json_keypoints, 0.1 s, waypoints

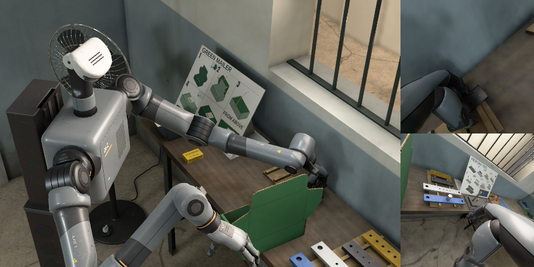R 541 -264 229, 0 0 -100, 100 0 0, 96, tips 17 -13 122, 29 106 123, 6 107 125, -18 107 121. L 733 254 32, -18 -16 -97, -72 -65 24, 36, tips 17 -21 124, 26 -73 125, 6 -72 125, -15 -71 121. Base. Camera 692 -1267 1414, -18 77 -61, 98 22 -1
{"right": {"points": [541.5, -264.1, 349.0, 483.3, -264.0, 229.1, 599.3, -264.0, 228.9], "thumb": [16.8, -12.7, 121.9], "index": [29.1, 106.0, 123.5], "middle": [5.6, 107.0, 124.6], "ring": [-18.0, 106.8, 121.1]}, "left": {"points": [755.6, 272.6, 148.4, 713.6, 235.4, 38.7, 753.4, 271.7, 25.2], "thumb": [16.5, -20.5, 124.0], "index": [25.9, -72.9, 124.8], "middle": [5.6, -72.2, 124.8], "ring": [-14.8, -71.4, 120.7]}, "base": [0.0, 0.0, 0.000]}

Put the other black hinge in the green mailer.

{"right": {"points": [542.1, -264.1, 349.6, 484.0, -264.1, 229.7, 600.0, -264.1, 229.5]}, "left": {"points": [751.1, 270.2, 150.3, 714.2, 237.0, 38.0, 751.7, 271.2, 27.5], "thumb": [16.5, -22.9, 123.6], "index": [25.7, -71.1, 125.3], "middle": [5.6, -70.5, 124.7], "ring": [-14.7, -70.3, 120.4]}, "base": [0.1, 0.0, -0.001]}
